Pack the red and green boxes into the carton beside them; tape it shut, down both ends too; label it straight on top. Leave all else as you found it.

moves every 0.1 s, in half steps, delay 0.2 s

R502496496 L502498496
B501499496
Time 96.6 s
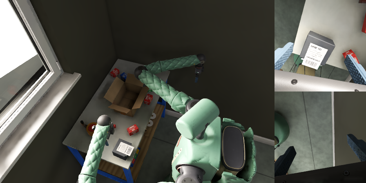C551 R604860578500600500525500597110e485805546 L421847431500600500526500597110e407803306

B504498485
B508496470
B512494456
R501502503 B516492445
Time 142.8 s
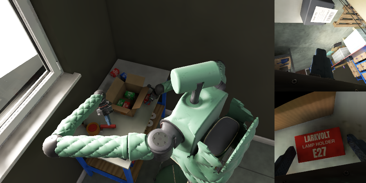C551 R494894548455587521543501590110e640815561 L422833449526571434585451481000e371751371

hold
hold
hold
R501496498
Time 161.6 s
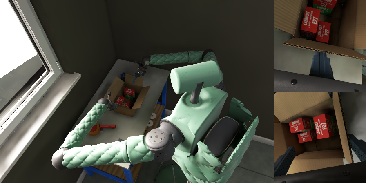C551 R466847565451584478535542583110e620799576 L429855510529582549591492459000e374779368

R480500449 L521508542e507510560
R481510447 L517518541
R481520450503500499500 L517526536
R483532455512500495500 L514532525
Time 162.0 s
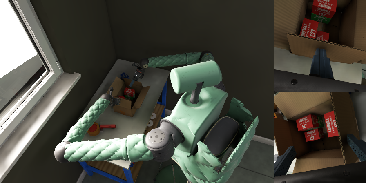C551 R462847554451584478535542583110e614803575 L433857520529582549591492459000e376780379

R484542458520500492500 L511532517
R485544465523500492500 L508530511
R490546472523500490500 L506526505
R493546478526500489500e450522496 L504520502
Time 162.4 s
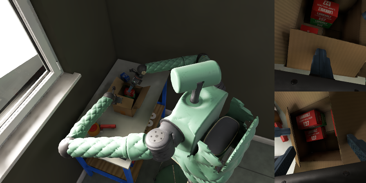C551 R458855545454588487537532587110e607808574 L436863526529582550591492459000e378785385

R497544485527500487500e450518496 L503516499
R498536490523500490500 L501512498
R499530493520500492500 L501508498
R500520496514500494500
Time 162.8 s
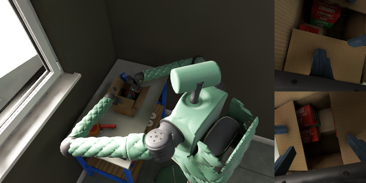C551 R456865542462592506539510592110e598812573 L436867528529582550591492459000e378787386

R501512498506500497500 L501500498
R501504498503500499500 L499480497
L494454499e494476508
L470438509
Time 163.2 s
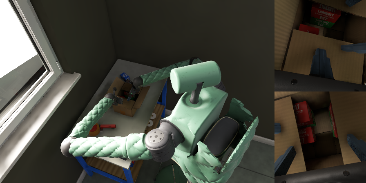C551 R456869541465593514539501592110e596814572 L437867528529582549591492459000e378787386

L443436522
L425442531
L415452532e499480520
L409468536e502488526
